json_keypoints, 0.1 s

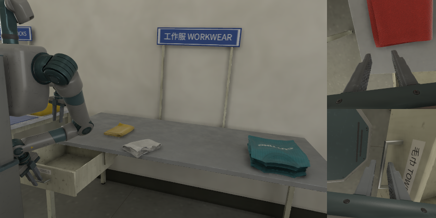R 153 26 689, 41 0 -91, 91 0 41, 26. L 573 244 905, 0 12 -99, 0 -99 -12, 45. Base. Camera -726 -924 1375, 94 27 -22, 28 -96 5
{"right": {"points": [104.5, 25.5, 798.5, 132.6, 25.9, 679.6, 174.3, 25.7, 698.2]}, "left": {"points": [573.0, 229.4, 1024.4, 573.0, 211.7, 901.4, 572.7, 276.1, 909.3]}, "base": [0.0, 0.0, 0.000]}

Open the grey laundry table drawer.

{"right": {"points": [105.5, 24.8, 798.7, 133.1, 25.3, 679.7, 174.9, 25.3, 698.2]}, "left": {"points": [572.9, 229.3, 1024.4, 573.0, 211.6, 901.4, 572.7, 276.1, 909.3]}}
